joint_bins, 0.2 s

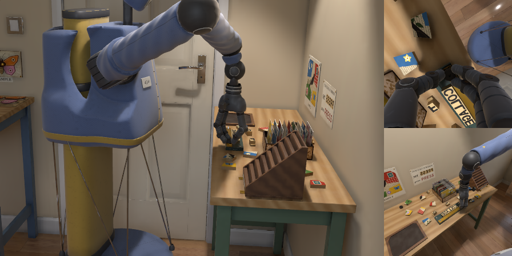R joints 121 36 -112 136 -71 16 30, 528 -134 865, -1 -1 -100, -92 38 0, 11, tips 0 -17 176, 15 16 177, -15 17 177. Torso joints 512. Base. Camera 824 -1874 1414, -24 93 -28, 97 26 3

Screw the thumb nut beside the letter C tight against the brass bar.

126 129 131 128 126 129 177 0 128 128 128 128 128 128 128 128 128 128 128 128 128
